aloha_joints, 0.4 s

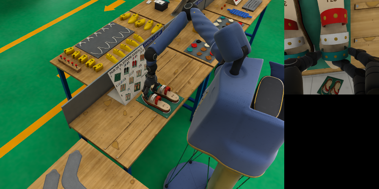R joints 95 47 -117 124 -67 -10 93, 580 -234 77, 0 4 -100, 33 94 4, 46, tips 0 -37 176, 15 51 179, -15 12 171. Torso joints 773. Base. Camera 52 930 1484, 30 -59 -74, -89 -46 0
[1.660, 0.828, -2.046, 2.172, -1.161, -0.167, 1.629, 0.30, 0.000, -0.037, 0.176, 0.015, 0.051, 0.179, -0.015, 0.012, 0.171, 0.773, 0.000, 0.000, 0.000]

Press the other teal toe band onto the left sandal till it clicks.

[1.647, 0.828, -2.048, 2.166, -1.153, -0.179, 1.622, 0.20, 0.000, -0.007, 0.166, 0.015, 0.006, 0.168, -0.015, 0.011, 0.171, 0.773, 0.000, 0.000, 0.000]
